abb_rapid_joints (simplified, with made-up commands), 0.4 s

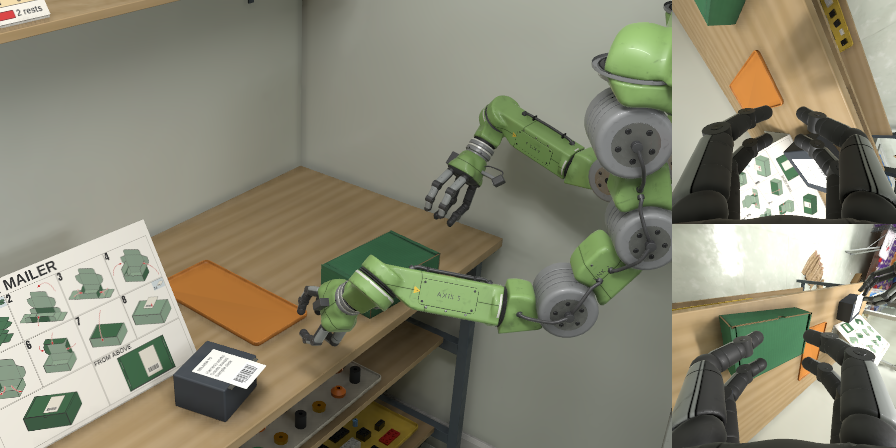R joints 15 -16 61 58 82 -120 -50, 523 -141 187, 21 63 -75, 3 76 65, 44, tips 18 -30 147, 18 30 147, -18 30 147, -18 -29 147. L joints 28 -17 41 75 58 -81 -48, 565 303 133, 67 -24 -70, -51 54 -67, 26, tips 18 21 146, 18 -21 147, -18 -21 146, -18 21 147. Torso joints 796. Base. Camera -203 1471 1091, 46 -75 -47, -84 -54 3
T_ROB_R: MoveAbsJ [14.7,-16.3,60.8,58.0,82.3,-119.5,-50.4], v10, fine, tool0;
T_ROB_R: g_MoveTo 43.8;
T_ROB_R: Set_thumb [18.3,-30.1,146.5];
T_ROB_R: Set_index [18.4,29.7,146.8];
T_ROB_R: Set_middle [-18.4,29.7,146.7];
T_ROB_R: Set_ring [-18.4,-29.5,146.6];
T_ROB_L: MoveAbsJ [27.8,-17.4,40.7,75.1,57.7,-80.7,-48.3], v10, fine, tool0;
T_ROB_L: g_MoveTo 25.8;
T_ROB_L: Set_thumb [18.3,20.9,146.3];
T_ROB_L: Set_index [18.4,-20.9,146.7];
T_ROB_L: Set_middle [-18.4,-21.1,146.3];
T_ROB_L: Set_ring [-18.4,21.0,146.6];
Set_torso [795.8];
Set_base [0.0,0.0,0.0];

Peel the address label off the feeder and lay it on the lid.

T_ROB_R: g_MoveTo 44.2;
T_ROB_R: Set_thumb [18.3,-29.7,147.0];
T_ROB_R: Set_index [18.4,30.0,146.9];
T_ROB_R: Set_middle [-18.4,29.9,147.0];
T_ROB_R: Set_ring [-18.4,-29.8,146.7];
T_ROB_L: MoveAbsJ [42.3,-11.1,33.4,67.3,72.5,-69.8,-54.5], v300, fine, tool0;
T_ROB_L: g_MoveTo 25.9;
T_ROB_L: Set_thumb [18.3,21.1,146.4];
T_ROB_L: Set_index [18.4,-20.8,146.4];
T_ROB_L: Set_middle [-18.4,-21.3,146.4];
T_ROB_L: Set_ring [-18.4,20.8,146.3];
Set_base [-0.2,0.0,0.0];
